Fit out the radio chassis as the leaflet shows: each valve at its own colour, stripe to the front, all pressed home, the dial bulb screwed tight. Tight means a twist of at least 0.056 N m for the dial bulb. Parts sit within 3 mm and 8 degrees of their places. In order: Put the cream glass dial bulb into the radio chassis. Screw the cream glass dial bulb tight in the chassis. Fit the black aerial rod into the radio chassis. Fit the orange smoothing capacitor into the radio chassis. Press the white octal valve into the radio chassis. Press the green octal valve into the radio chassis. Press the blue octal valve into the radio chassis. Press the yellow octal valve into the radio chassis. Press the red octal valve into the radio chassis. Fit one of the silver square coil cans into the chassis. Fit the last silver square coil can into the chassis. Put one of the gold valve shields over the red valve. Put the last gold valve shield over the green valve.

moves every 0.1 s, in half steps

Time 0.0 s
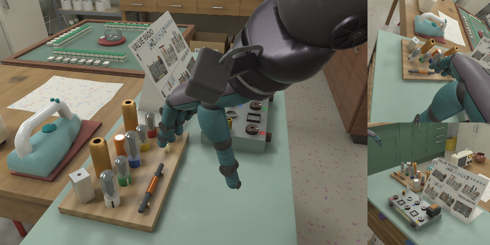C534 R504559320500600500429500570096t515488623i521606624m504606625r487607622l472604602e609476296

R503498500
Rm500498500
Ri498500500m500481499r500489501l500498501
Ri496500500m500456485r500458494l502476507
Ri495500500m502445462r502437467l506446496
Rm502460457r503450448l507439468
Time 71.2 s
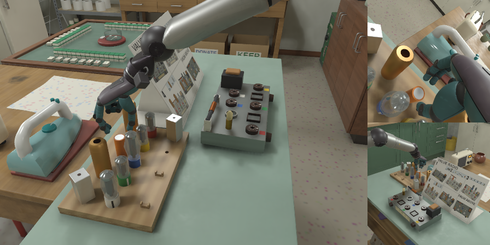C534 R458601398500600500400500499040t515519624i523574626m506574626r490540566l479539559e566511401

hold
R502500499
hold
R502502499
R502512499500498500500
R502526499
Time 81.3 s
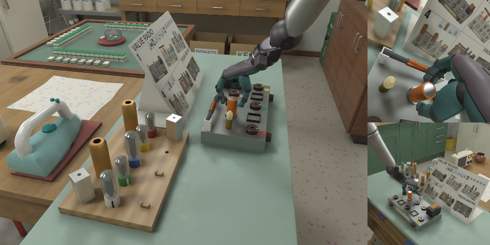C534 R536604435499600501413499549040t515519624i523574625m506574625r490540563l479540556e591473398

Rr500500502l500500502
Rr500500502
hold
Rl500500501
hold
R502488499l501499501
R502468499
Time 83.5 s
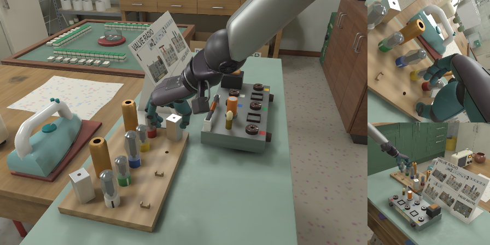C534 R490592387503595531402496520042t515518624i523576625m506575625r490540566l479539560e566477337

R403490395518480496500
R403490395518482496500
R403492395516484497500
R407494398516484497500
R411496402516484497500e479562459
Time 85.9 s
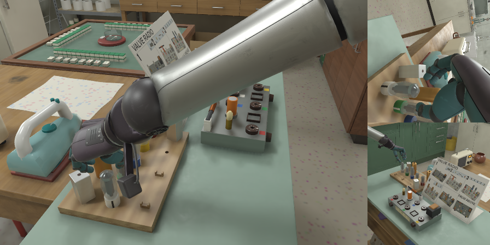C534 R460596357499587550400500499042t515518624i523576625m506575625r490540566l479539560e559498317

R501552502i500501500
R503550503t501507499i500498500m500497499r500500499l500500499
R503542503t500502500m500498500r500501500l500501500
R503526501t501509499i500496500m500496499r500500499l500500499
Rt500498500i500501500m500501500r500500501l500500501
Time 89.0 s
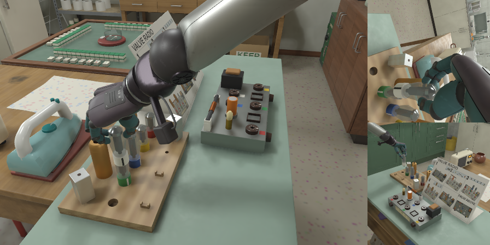C534 R468582367491587549402500481024t515527624i524567625m506566625r490542556l478542551e566480332

R590490613498476501500
R590496615497476499500
R592498614497474499500
R590498615500474500500
R590496613500474500500e579478680
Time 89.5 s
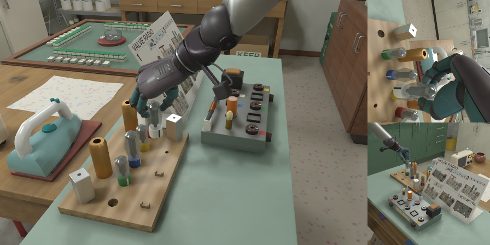C534 R485581390483587547407501464024t515527624i524567625m506566625r490542556l478542551e575468362

R589496611498474501500e590492676
R584496606498476501500e599504670
R577496599498478501500e596512645
R570496593498480501500e574508594
R571498593500480500500e549502550
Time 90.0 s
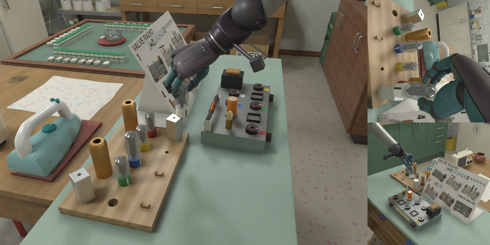C534 R501581411474587543414500449024t515527624i524567625m506566625r490542556l478542551e593468392

R581502599499478498500
R589502607499476498500
R591502612499476498500
R592500614499476498500
R592500614499474498500
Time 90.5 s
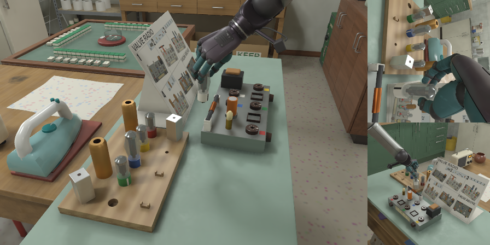C534 R517581432468587538423500436024t515527624i524567625m506566625r490542556l478542551e599468398

R593500616499474498500e528526551
R591500616500474500500
R591500616500476500500
R590502615500478500500
R584510605499478498500
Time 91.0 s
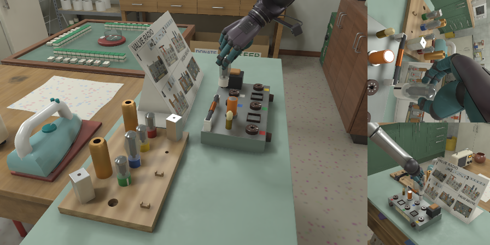C534 R534581455462587532436500424024t515527624i524567625m506566625r490542556l478542551e604474408

R575522591499476498500
R554532565500478500500
R533540538500484500500e509552542
R514534516
R506522504502496499500
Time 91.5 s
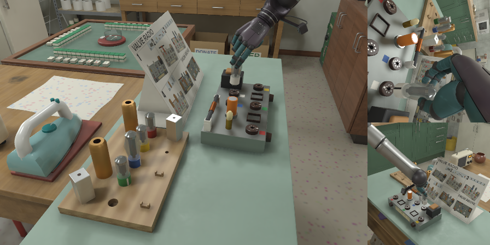C534 R544587468459587526446500416024t515527624i524567625m506566625r490542556l478542551e606485418

R501508497
hold
hold
hold
Ri498484495m499487495r500501500
hold
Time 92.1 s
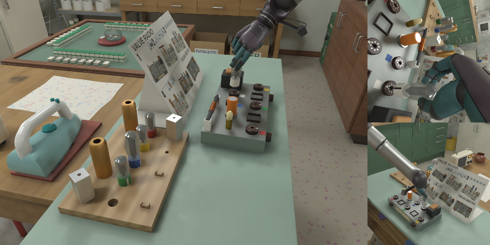C534 R544589468459587526447500415024t515527624i524567625m506566625r490542556l478542551e606486418

R500498496
hold
hold
R500498496
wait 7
R502504499497500499500
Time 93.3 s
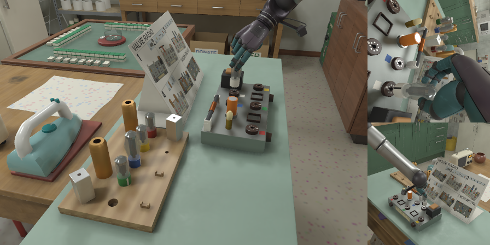C534 R544589468459587526447500415024t515527624i524566625m506566625r490543556l478542551e606486418

R502510499497500497500
R500514500
R499512498497500499500
R501512497
R503510497
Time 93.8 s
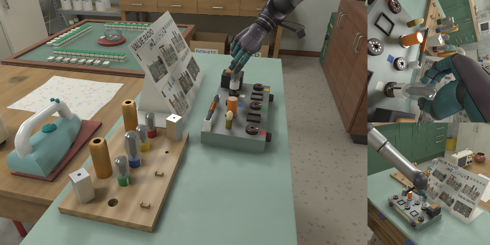C534 R544591468460588524447499415024t515527624i524566625m506566625r490543556l478542551e605488419

R503508497
R501506497
R501506497
hold
Ri497484494m500487495
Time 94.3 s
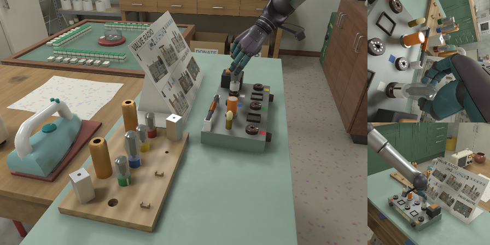C534 R544592468460588524447499415024t515527624i524566625m505566625r490543556l478542551e605489420

hold
hold
R501504497
R501508497
R501512497500502500500
R501514497
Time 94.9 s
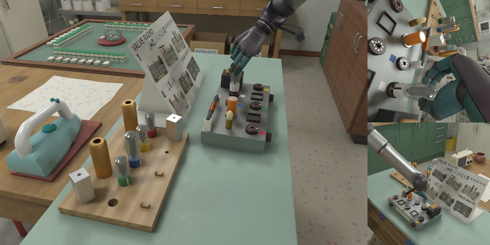C534 R544593468460588525446499416024t514527624i523566625m506566625r490543556l478542551e605489420

R503518497500504500500
R503520497
R504522498500504500500
R504526498
R504526498t507528490
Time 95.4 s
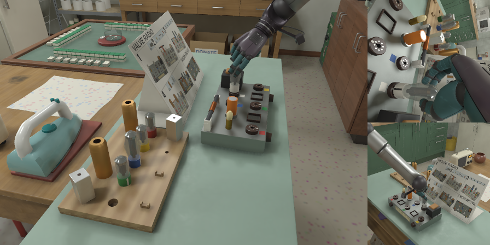C534 R544595467459588526445499417024t512526624i523565624m505566625r490543556l478542551e605489420

R504524498499502498500t506529490i499487497m500486495
hold
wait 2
R502508499
R502498499
R502494499
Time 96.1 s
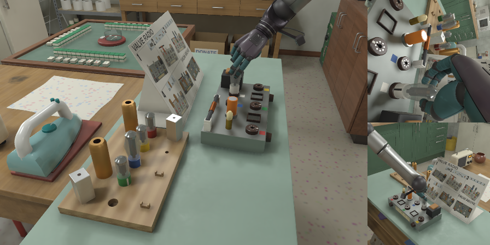C534 R544595467460588526444499417024t512526624i524565625m505566625r490543556l478542551e605490420

R502490499
hold
hold
hold
hold
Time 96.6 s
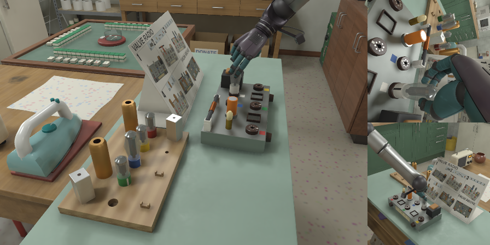C534 R544595468461588525444499417024t514527624i525566625m506566625r490543556l478542551e605489420

R501496497t503528490i497486495m500486494
R501498497t502521494i498489497m500489496
Rt500507498i499496499m500496499
Rt500499500i500501500m500501500
Rt500497500i500503500m500503500
Rt500496500i500505500m500505500
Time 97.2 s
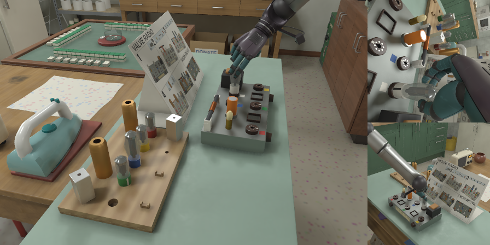C534 R544595468460588526444499417029t514524624i525568625m506568626r490543556l478542551e605489420

Rt501492500i500510500m500510500r500499502l501498502
Rt501494500i499507500m500507500r500498506l501497504
Rr500499504l500499504
Rr500499503l500499503
Rr500500502
Rl500500502
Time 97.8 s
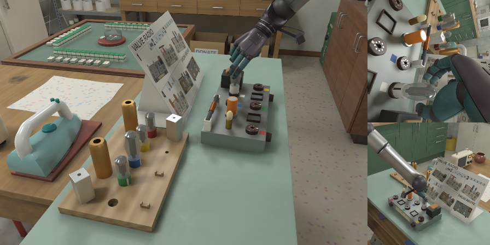C534 R544595468461588526444499417044t515517624i524576626m506576626r490541562l478540556e605489420

Rt500501500r500500502l500500502
Ri500499500r500500502
Rr500500502l500500502
Rr500500502l501500502
hold
Rr500499501
R502488499
R502470499
R496450491503504501500t500503500i500498500m500498499e509464481
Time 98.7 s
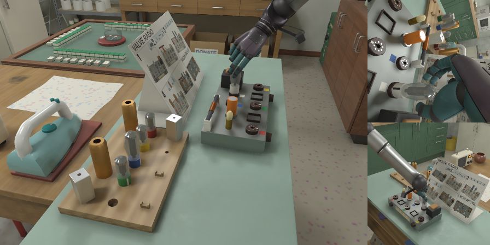C534 R544593468461588526444499417042t515518624i524575625m506576626r490540566l479539559e605488419

R485436476503510503500t501508499i500495499m500495499r500501498l500500499e509446467
R466440454503514503500t500503500i500498500m500498500r500501500l500499500e504438456
R442460428503514503500t500498500i500501500r500500501e493442451
R426480406503514503500l500500501
R418496395505514502500m500501500
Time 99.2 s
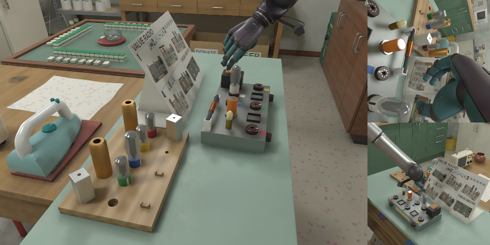C534 R536584459461587531437500422038t515520624i524574625m506573625r490540566l479539560e604478411

R414502390505514502500
R416504389505514502500
R413506388504514505500e476482467
R414506390504514505500e478488472
R414508390504516505500e477496480
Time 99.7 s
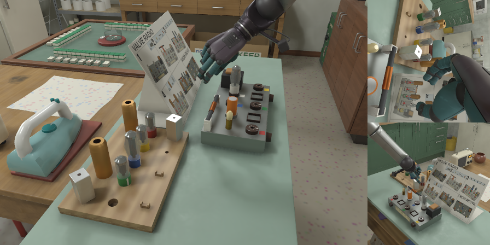C534 R518585437463585537430501429040t515519624i524574625m506574625r490540566l479539560e599472403

R414506390504516505500e475502483
R415506392504514505500e474508492
R419506396503514503500
R423508399503514503500e452510473
R423510395503514503500e421502429
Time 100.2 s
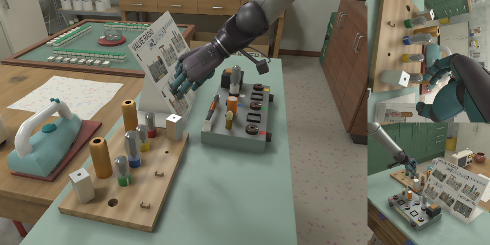C534 R501587417465583544423501437040t515519624i524574625m506574625r490540566l479539560e593474400

R419510392503514503500e398496384
R415506392505514502500
R413504393506516504500
R413502393506516504500
R410504392505516506500
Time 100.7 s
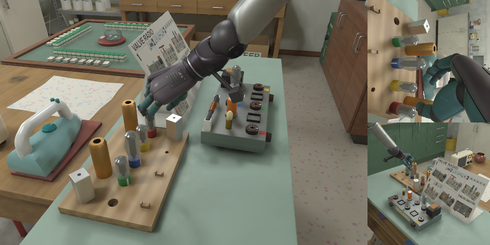C534 R486589398469582548417502444040t515519624i524574625m506574625r490540566l479539560e573474375

R410504392504514505500
R412510395504514505500
R421520404504516505500
R434530418505516506500
R458538447504512505500
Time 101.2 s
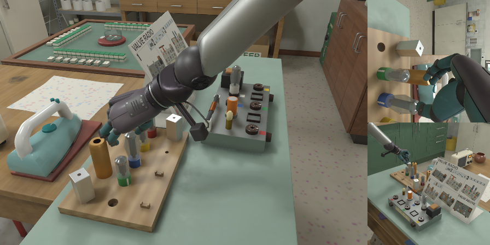C534 R467593376473579554411501454040t515519624i524574625m506574625r490540566l479539560e561483345

R478536472
R495526494
R500514500501502502500
hold
hold
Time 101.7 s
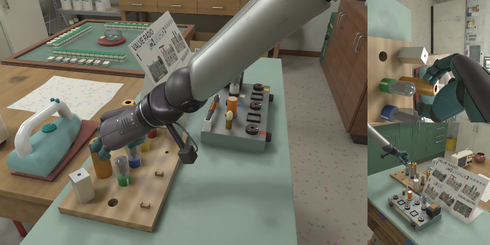C534 R464598372473578556410501457040t515519624i524574625m506574625r490540566l479539560e558490336

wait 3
R503498503
R504498505
hold
R504498505
hold
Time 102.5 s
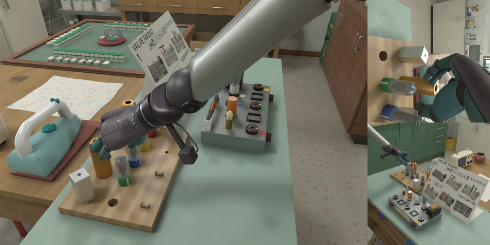C534 R464598372473578557410500457040t515519624i524574625m506574625r490540566l479539560e558490336

hold
hold
R501514502
R500530500498500501500
R502544499
R502548499
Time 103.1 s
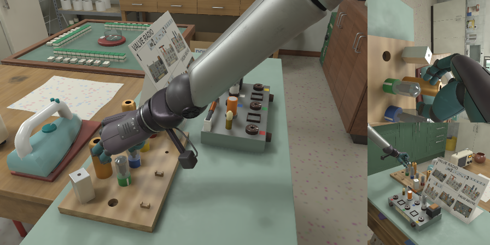C534 R464601372473578556410500457040t515519624i524574625m506574625r490540566l479539560e556493336

R503544501t500507499i500497499m500497499r500500499l500500499
R503536501t500502500i500498500m500498500r499500500
R503522501t501509499i500496500m500496499r500500499
Rt500498501i500502501m500501501r500500501l501500500
Rt500507499i500497499m500496499r500500499l501500499
